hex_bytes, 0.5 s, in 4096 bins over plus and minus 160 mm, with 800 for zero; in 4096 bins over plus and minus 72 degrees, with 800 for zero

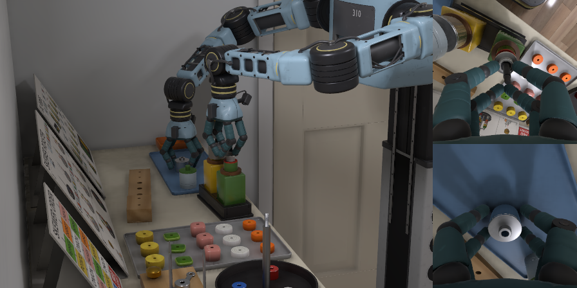R -111 676 1967, 0 100 0, 93 0 -36, 40, tips 18 -28 132, 19 28 131, -19 28 131, -19 -28 131. L 11 533 1645, 0 100 0, 72 0 -69, 16, tips 18 17 131, 19 -15 130, -19 -8 128, -19 6 128. Base. Camera 1521, -1 30 95, 100 2 0

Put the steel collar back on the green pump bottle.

800800800800800800A368008008008008008008008008008008008007FD80085D800800800FE6800800800800800800800800800800800800800800800
